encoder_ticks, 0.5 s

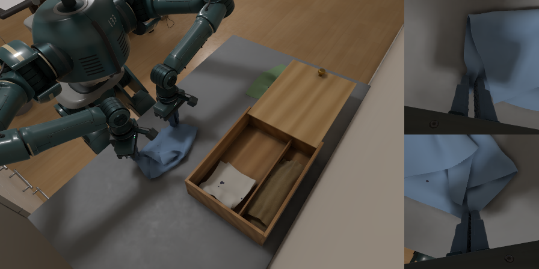R joints 107 46 -112 125 -85 76 36, 359 -162 34, -1 0 -100, 65 -76 0, 2. L joints 103 19 -109 113 -85 72 96, 355 23 14, 0 0 -100, 6 -100 0, 9. Torso joints 259. Base. Camera 833 -355 739, -40 43 -80, 79 62 -6
3265,2571,779,3468,1080,2914,2453,2,3215,2259,810,3337,1085,2865,3136,9,259,0,0,2048

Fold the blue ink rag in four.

3265,2571,779,3467,1080,2915,2451,1,3212,2258,807,3334,1085,2866,3133,4,258,0,0,2048
